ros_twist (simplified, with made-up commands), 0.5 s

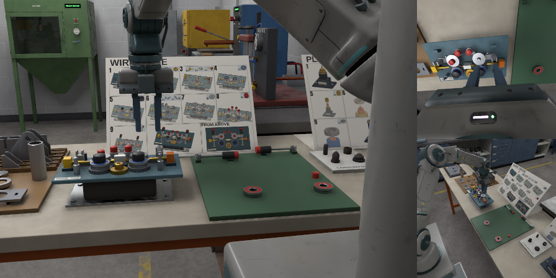R 585 298 147, 1 1 -100, -4 -100 -1, 30. Base. Camera -304 320 358, 95 -17 -27, -17 -98 -1

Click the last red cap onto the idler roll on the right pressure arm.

twist: {linear: {x: -0.020, y: -0.276, z: -0.031}, angular: {x: -0.01, y: 0.01, z: 0.00}}
gripper: {position: 0.030}
cmd_vel: {linear: {x: 0.000, y: 0.000}, angular: {z: 0.000}}
